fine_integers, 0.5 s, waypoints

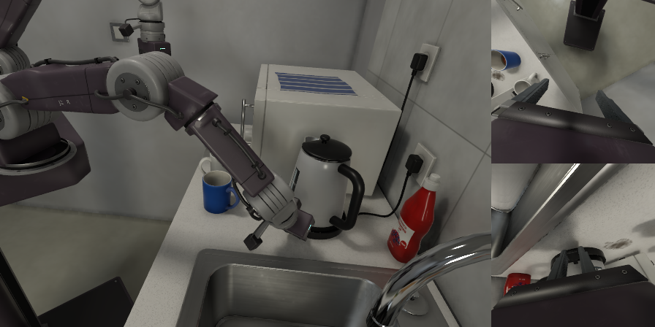R 495 -542 943, 61 16 -78, -25 97 0, 26. L 407 -25 1167, 0 0 -100, 0 100 0, 110. Camera 55 -835 1421, 58 64 -50, 76 -64 6
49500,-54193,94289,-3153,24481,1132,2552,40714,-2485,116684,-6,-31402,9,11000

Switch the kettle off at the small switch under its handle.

49477,-54183,94891,-3460,25759,881,0,40694,-2456,116686,-7,-31413,34,11000
